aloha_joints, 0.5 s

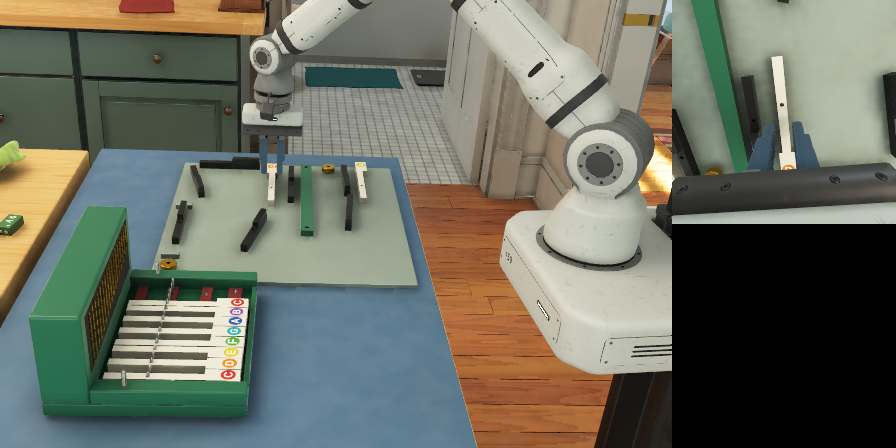R joints 38 45 87 1 48 -123, 541 -375 936, 0 1 -100, 100 -10 0, 19. Torso joints 551. Camera 647 1046 1571, -15 -87 -47, -99 14 5
[0.665, 0.785, 1.515, 0.011, 0.842, -2.147, 0.17, 0.551]

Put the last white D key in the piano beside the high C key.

[0.666, 0.826, 1.521, 0.012, 0.798, -2.158, 0.17, 0.551]
